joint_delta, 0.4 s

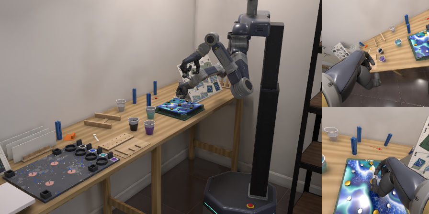R joints -3 27 -67 83 -19 -93 120, 454 36 91, 29 23 -93, 69 -73 3, 5, tips 17 30 107, 20 55 108, 6 45 63, -10 43 56, -22 42 51. L joints 98 57 -47 127 74 -106 7, 322 381 364, 0 0 -100, -100 0 0, 15, tips 17 -26 107, 17 -68 108, 6 -44 74, -10 -40 66, -21 -39 60. Torso joints 710. Base. Camera -37 2302 934, 25 -90 -36, -96 -26 0

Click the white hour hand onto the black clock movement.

R504492498492496514504499t500499499i500495497m500499502r500500500l500500500 L500499500499500500499501t500500500m500500499r500500500l500500500 B500500500
